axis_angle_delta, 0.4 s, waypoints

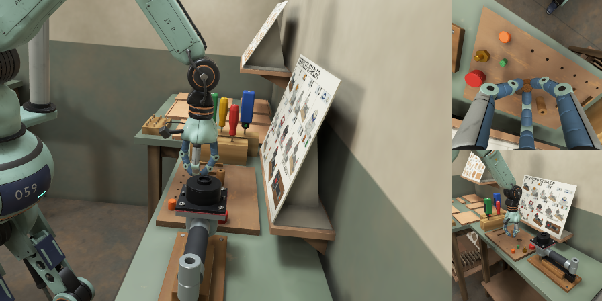R 445 168 85, -1 0 -100, -26 97 0, 14, tips 0 -15 146, 14 8 146, -13 8 146. Base. Camera 747 -571 466, -28 89 -37, 94 33 8

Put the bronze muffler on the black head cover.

position: 5.9 -11.9 9.3; rotation: 0.52 -0.62 -0.58 0.1; gripper: 0.0; thumb: 0.0 0.8 -0.4; index: -1.1 -0.6 -0.6; middle: 1.0 -0.6 -0.6
base: 0.0 0.0 0.0
